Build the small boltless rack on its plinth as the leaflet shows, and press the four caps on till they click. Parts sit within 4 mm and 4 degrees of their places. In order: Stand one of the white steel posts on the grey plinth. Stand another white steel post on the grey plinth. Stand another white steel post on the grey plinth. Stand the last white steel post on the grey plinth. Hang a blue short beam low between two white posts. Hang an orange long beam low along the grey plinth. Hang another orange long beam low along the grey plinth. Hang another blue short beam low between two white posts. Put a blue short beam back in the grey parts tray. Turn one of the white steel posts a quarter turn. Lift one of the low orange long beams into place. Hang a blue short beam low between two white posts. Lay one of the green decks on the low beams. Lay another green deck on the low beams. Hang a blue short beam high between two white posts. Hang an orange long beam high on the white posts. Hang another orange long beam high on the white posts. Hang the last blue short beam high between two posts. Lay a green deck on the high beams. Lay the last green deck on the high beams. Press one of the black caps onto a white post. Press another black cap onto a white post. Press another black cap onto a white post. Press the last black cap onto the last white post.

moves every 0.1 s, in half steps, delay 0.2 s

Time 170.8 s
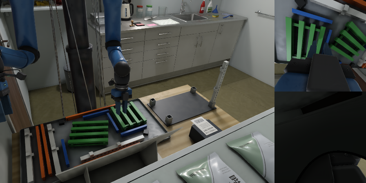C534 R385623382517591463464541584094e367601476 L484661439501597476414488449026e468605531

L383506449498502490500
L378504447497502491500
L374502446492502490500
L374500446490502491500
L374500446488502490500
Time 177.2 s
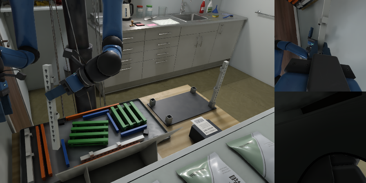C534 R385623382517591463464541584094e367601476 L431594380415552494490474404019e475580461

L501498502
B500504507
B500511519
B500518532
B499525544
B498532555
B498536563
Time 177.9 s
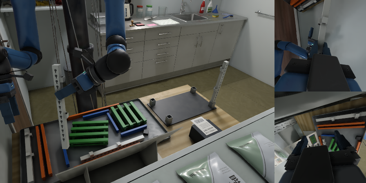C534 R400623381520591464459541581094e379601474 L446594383416553489497474403019e488580469

B498539569
B497541573
B497542574
B497540572
B498537568
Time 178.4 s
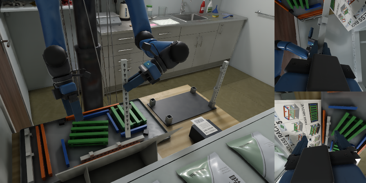C534 R460623390528591471439541568094e416601474 L505594404421552467522474406019e523580498

B498534562
B499530552
B499523541
B500516529
B500508516
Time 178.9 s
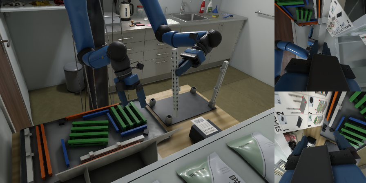C534 R510622411534591478425541552094e445601482 L550594435431552450543474414019e544580528

hold
hold
hold
hold
hold
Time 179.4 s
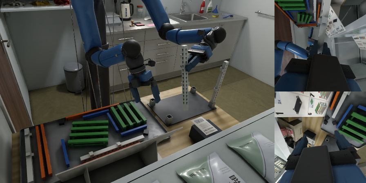C534 R517623415535591479423541549094e449601483 L556594440433552447546474415019e546580532

hold
L496512508504500505500
L488528509510502511500
L481548511517504517500
L480560514521504518500
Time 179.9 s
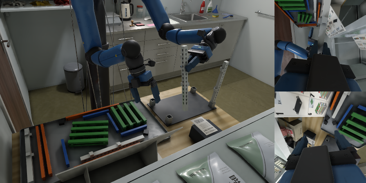C534 R518622416535591479423541549094e449601483 L557595441432552448547475415019e546580532

L480566516518502515500
L487562516512502510500
L492548514509502507500
L496528508507500502500
L497512503
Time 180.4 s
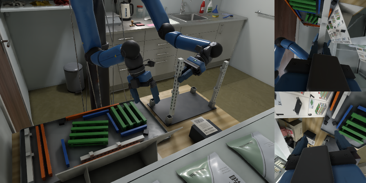C534 R517623415535591479423541549094e449601483 L551611445424549458546496411019e546579532

hold
hold
L500498500501500502500
hold
hold
